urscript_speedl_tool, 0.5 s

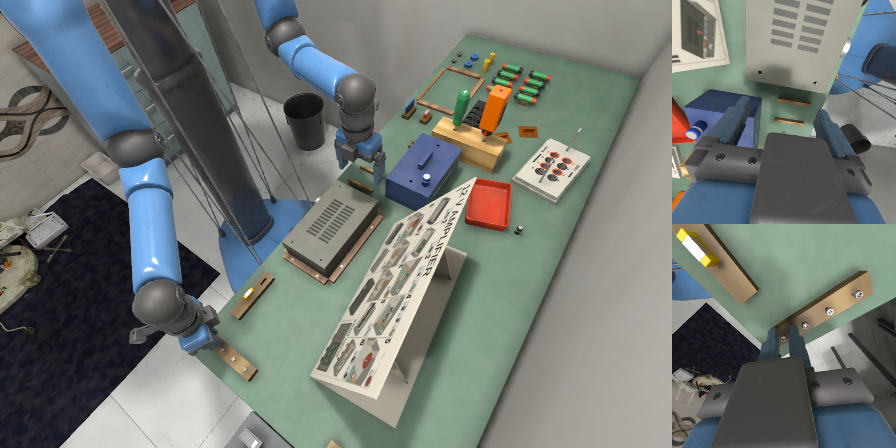R -341 746 208, -1 100 0, 48 1 -87, 18. L 0 658 585, 1 100 0, -81 1 59, 94. Base. Camera 780, -8 83 55, 100 9 0

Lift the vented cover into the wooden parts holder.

speedl(in_tool([0.023, -0.005, -0.041, 0.00, 0.00, -0.03]), a=5) # right
rq_move(167) # right
speedl(in_tool([0.000, 0.000, 0.000, 0.00, 0.00, 0.00]), a=5) # left
rq_move(1) # left
set_base([0.000, 0.000, 0.000])
